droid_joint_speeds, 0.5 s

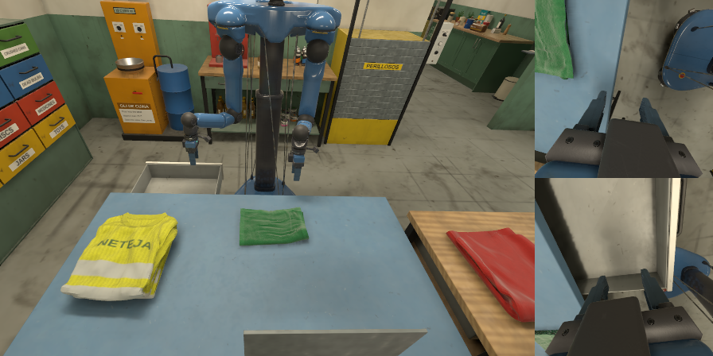R joints 41 -6 118 4 -108 51, 333 -416 879, 10 -1 -100, -100 0 -10, 60. L joints -16 8 107 -2 -108 -75, 483 111 904, 13 0 -99, -99 0 -13, 60. Torso joints 716. Base. Camera 1436 -103 1690, -76 6 -65, 4 100 5

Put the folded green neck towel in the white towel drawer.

[-0.36, 0.13, -0.06, -0.05, -0.07, 0.35, 0.36, 0.03, 0.16, -0.19, 0.00, 0.03, -0.02, 0.36, 0.000, 0.000, 0.000, 0.000]
